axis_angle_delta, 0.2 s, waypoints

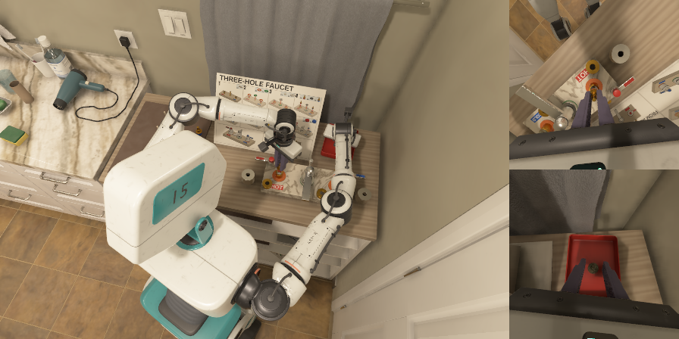R 772 -138 44, 52 7 -85, 14 -99 0, 40. L 490 -12 115, 0 0 -100, 20 98 0, 14. Base. Camera -54 -275 1115, 41 29 -86, 56 -83 -1

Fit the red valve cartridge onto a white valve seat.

right position: 0.0 0.0 0.2
left position: 0.0 0.0 -0.1; gripper: 0.0
base: 0.0 0.0 0.0
